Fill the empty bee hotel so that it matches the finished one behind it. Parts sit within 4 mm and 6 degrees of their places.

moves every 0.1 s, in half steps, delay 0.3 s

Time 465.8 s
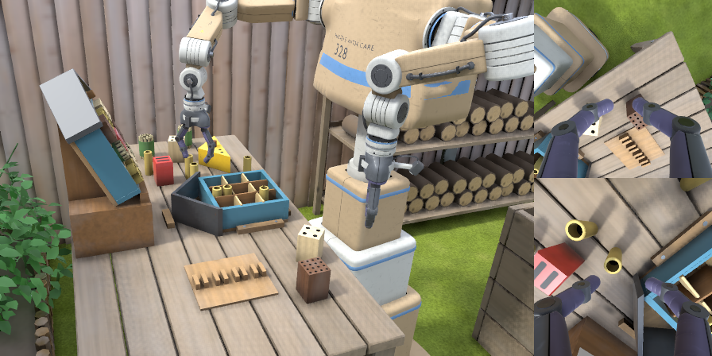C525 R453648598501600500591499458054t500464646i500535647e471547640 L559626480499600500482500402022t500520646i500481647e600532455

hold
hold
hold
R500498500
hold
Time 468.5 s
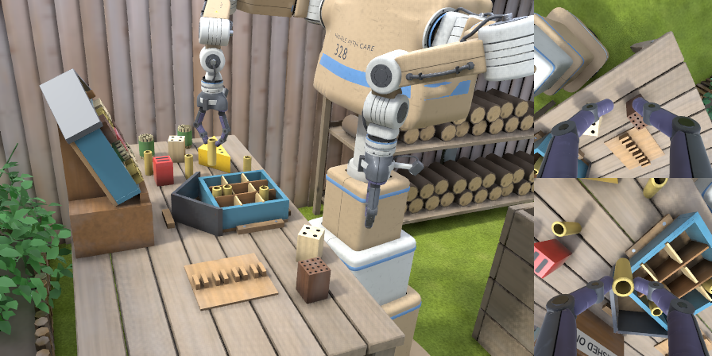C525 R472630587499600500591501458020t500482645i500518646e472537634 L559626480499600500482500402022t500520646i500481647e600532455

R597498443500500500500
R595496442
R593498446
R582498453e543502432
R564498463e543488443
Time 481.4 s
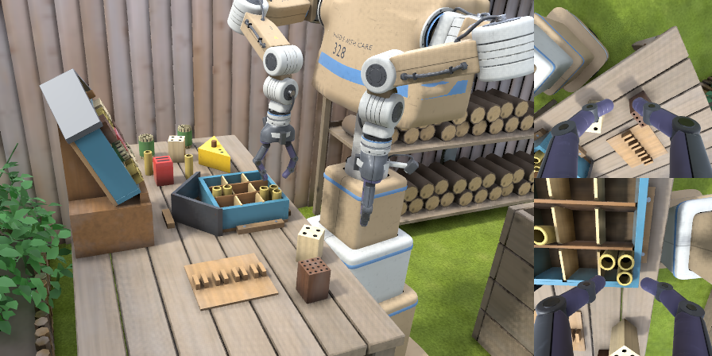C525 R509641562499600501594501534042t500471646i500529646e486544604 L553627486499600500482500402022t500520646i500481647e592532462

B506451496
B505462497
B503477498
hold
hold
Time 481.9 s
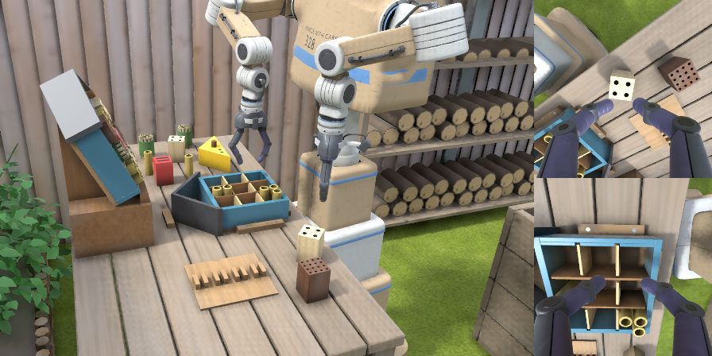C525 R492641585500600500594500533042t500471646i500529646e472544625 L536626509499600500480500402022t500520646i500481647e577532483

hold
hold
hold
hold
hold
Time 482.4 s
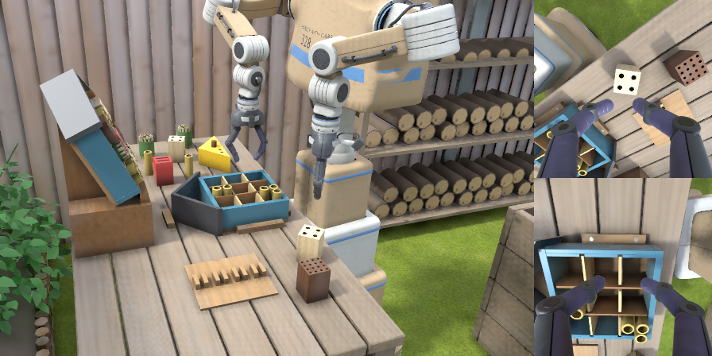C525 R492641586499600500595501533042t500471646i500529646e471544627 L535626510499600500480500402022t500520646i500481647e575532485

hold
R499468510500504500500 L501506485500514500500t500505500i500495500
R489438524500510500500 L499514468500526500500t500517500i500483500
R476430549500520500500 L498518459500532500500t500528500i500472500
R465440570500530500500e457452561 L498520457498534499500
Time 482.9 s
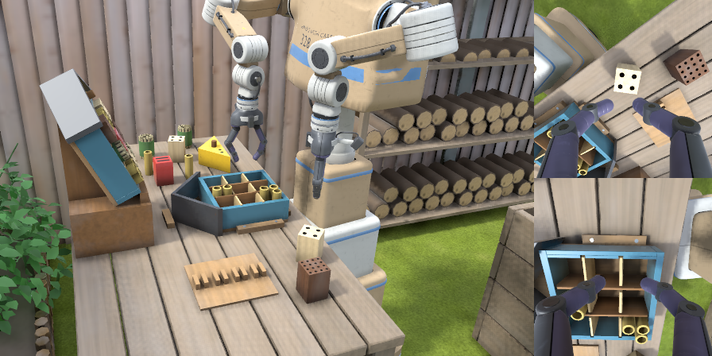C525 R491639587499600500595501532042t500471646i500529646e470542628 L535627509499600500476500403024t500521646i500480647e575532485

R458460583500536500500e455454573 L498518459497536501500
R455474590500540500500e457468580 L496518456499536502500
R455488590501540498500e460488583 L499520455499536502500
R456496588503538499500 L499520455498536499500e503520497
R456498588503538499500 L499520455498536499500
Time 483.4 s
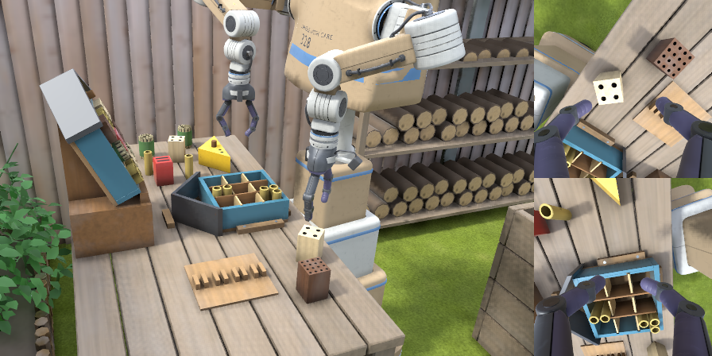C525 R482626604499600499600501506042t500471646i500529646e459531645 L534633497499600501448500414078t500548646i500453647e578535484

R455498590502540501500 L499522455499536502500
R456498588500540500500 L496522456499536502500
R456498588500540500500 L498524457497536501500
R456498588500538500500 L496526456497536501500
R455498590502538501500e503498594 L498532457497536501500e484526503
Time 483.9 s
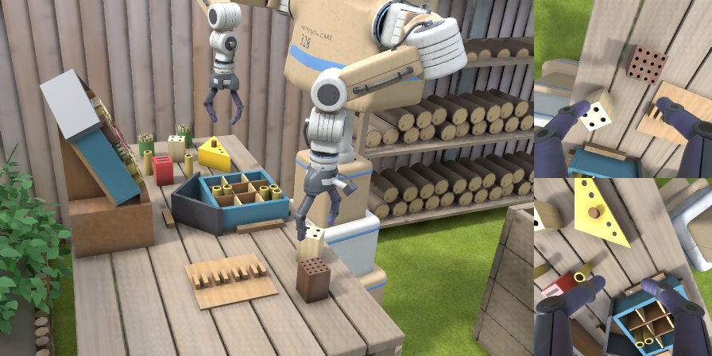C525 R471626626500600500596500471042t500471646i500529646e451531669 L533639485500600501424500435079t500549646i500452647e579540483

R456498588502538501500 L498536463498530499500
R457498587500540500500 L499538472500524500500
R462500578500536500500 L501522485499514502500
R469498563500528500500 L501504496
R484496539502516501500
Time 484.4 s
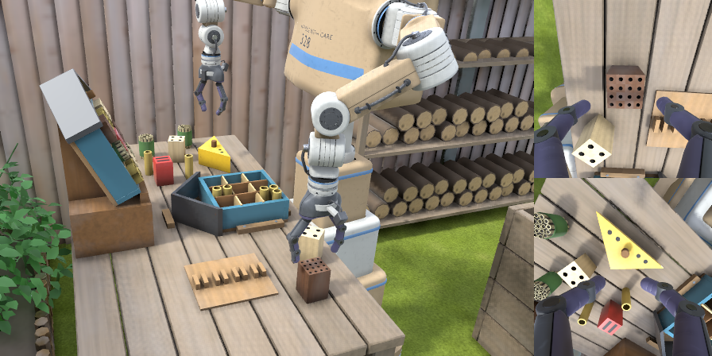C525 R459626649500600500580500439042t500471646i500529646e453532696 L532649474500600501409501459079t500549646i500452647e574545484

hold
hold
hold
hold
hold
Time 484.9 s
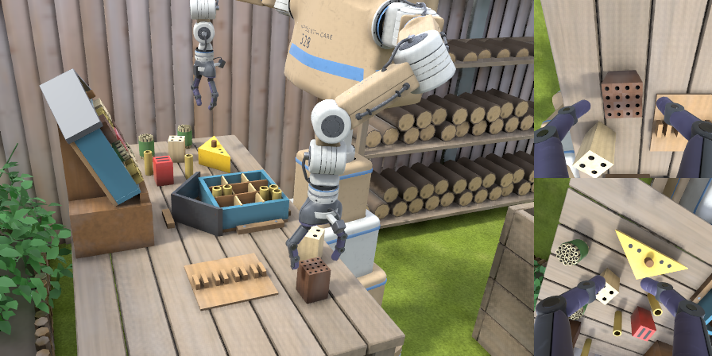C525 R454626657500600500571500429042t500471646i500529646e456533705 L532649474499600501408499461079t500549646i500452647e575546484

L500496506
hold
hold
hold
L501518503501500498500t500488500i500511500
L501536504t500486500i500512500
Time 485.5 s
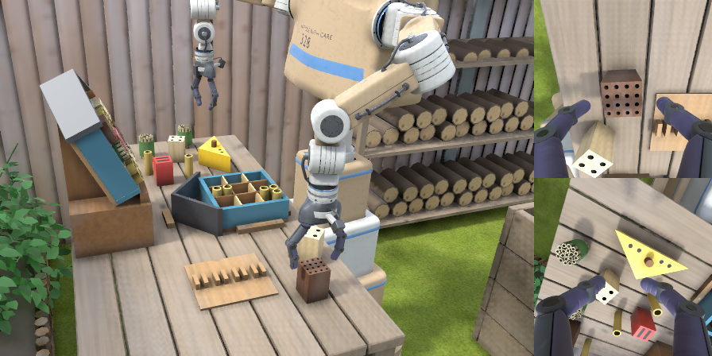C525 R455626657500600501571501429042t500471646i500529646e455533705 L532649474499600500408499461079t500549646i500452647e575545484

L502530505499500497500t500488500i500512500
L501510503t500489500i500512500
R501498503 Lt500499500i500503500
Lt500494499i500510498
Lt500489497i500518495
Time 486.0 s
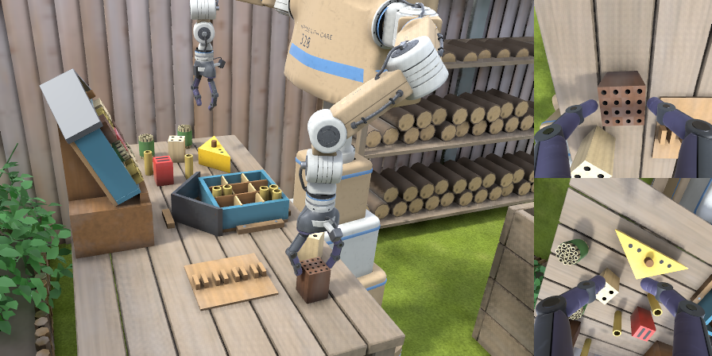C525 R454626657500600501571501429042t500471646i500529646e455533705 L532655474501600500408501461053t500535646i500464647e572549485

L502492501t500485496i500521494
L501464504i500520495
L497434509t500484497i500521495
L486412521
L479408535
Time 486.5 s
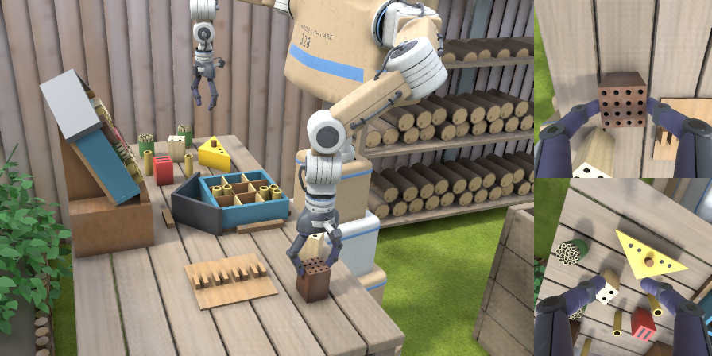C525 R454626657500600501571501429042t500471646i500529646e455533705 L532653475501600500408501461046t500532645i500469646e573548485

L464418555
L454438571
L443458582500502500500
L442478586e433486523
L441490587
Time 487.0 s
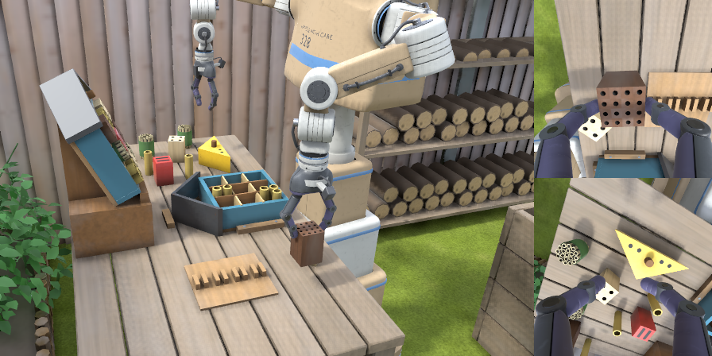C525 R454626657500600501571501429042t500471646i500529646e455533705 L524633485500600500408500461046t500531646i500468646e572538485

L440494587503502499500
L439496589
L441496589
L441498589499502502500
L441498587
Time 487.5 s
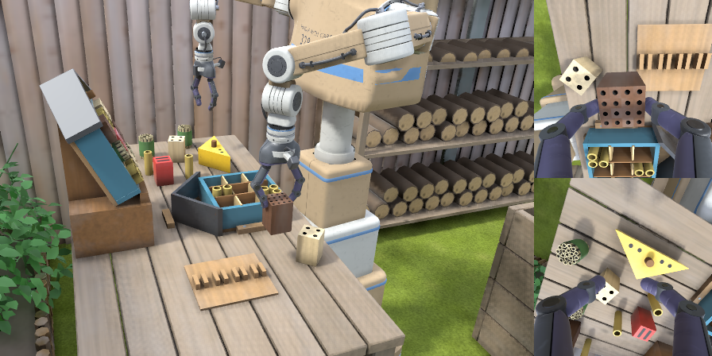C525 R454626657500600501571501429042t500471646i500529646e456533705 L508630507501600500407501463046t500531646i500468646e553536492

L442498586
L439496589502502501500
L442496586
L445496584
L453496573
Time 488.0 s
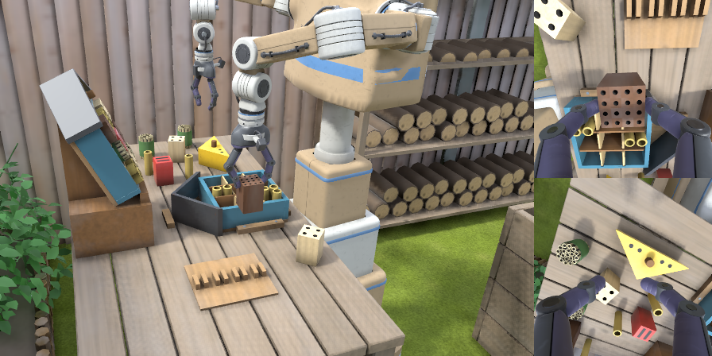C525 R454626658500600501571501429042t500471646i500529646e456533705 L492630530501600500407501464046t500531646i500468646e535538508

L464496553
L481496529
hold
hold
hold
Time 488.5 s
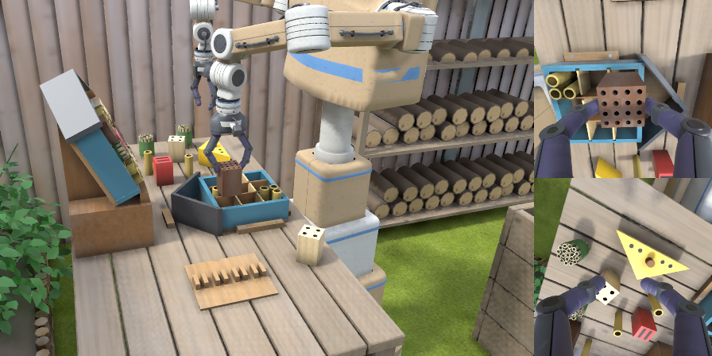C525 R454626658500600500571501429042t500471646i500529646e455533705 L480630547501600500407501464046t500531646i500468646e524540524

hold
hold
L505498498
L506498496
hold
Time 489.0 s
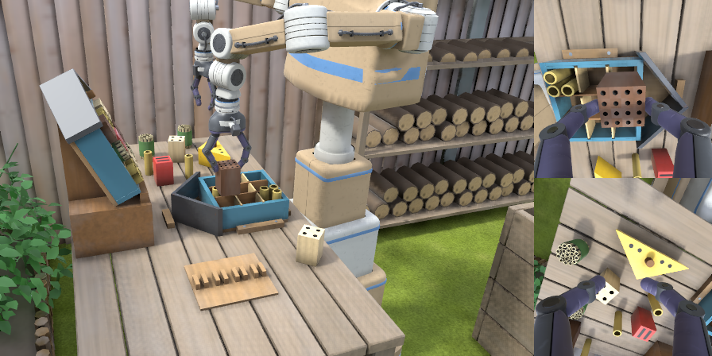C525 R454626658500600500571500429042t500471646i500529646e456533705 L480630547500600500407501464046t500531646i500468646e524540523

hold
hold
L502522501498502499500e490508516
L502544501496502501500
L502542501497502501500
